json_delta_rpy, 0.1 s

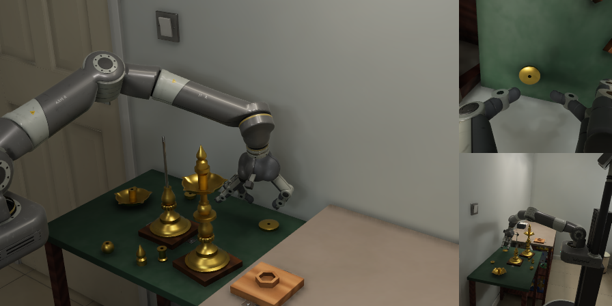R 737 -253 83, 22 9 -97, -27 96 2, 55, tips 0 -40 167, 30 120 161, 0 37 167, -30 119 162. Base. Camera -630 -1249 1002, 71 57 -41, 62 -79 -3

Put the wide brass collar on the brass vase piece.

{"arm": {"position": {"x": 1.7, "y": -3.2, "z": -8.7}, "rotation": {"roll": 0.0, "pitch": -0.1, "yaw": 0.5}, "grip": 0.38, "index": {"index_x": 0.0, "index_y": 1.3, "index_z": -0.8}}}
